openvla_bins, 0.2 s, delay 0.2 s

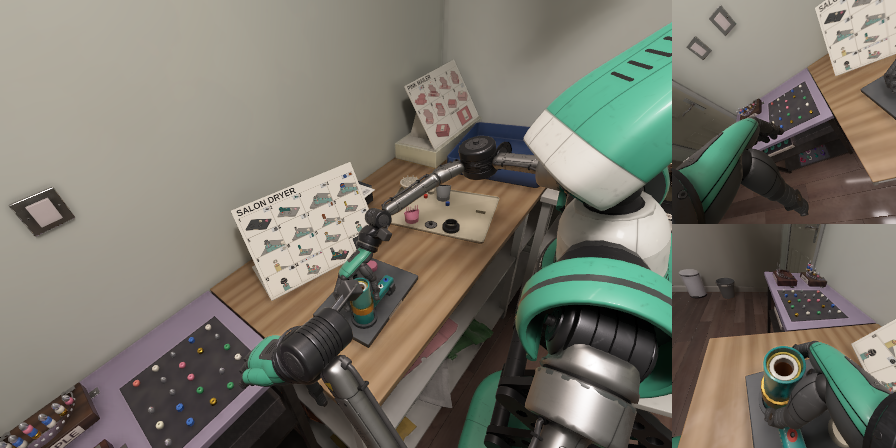R 66 202 917, 27 95 14, -95 29 -12, 68, tips 15 5 124, 24 89 125, 6 88 125, -10 41 66, -22 39 59. L -73 253 558, 15 79 59, 84 21 -49, 96, tips 15 12 123, 21 -106 124, 4 -106 125, -13 -107 122, -28 -104 102. Base. Camera 799, -15 -79 -59

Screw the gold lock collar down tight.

128 128 128 127 125 126 181 128 128 128 128 128 128 128 128 128 128 128 128 128 128 128 128 128 128 128 128 128 255 128 128 128 128 128 128 128 128 128 128 128 128 128 128 128 128 128 128
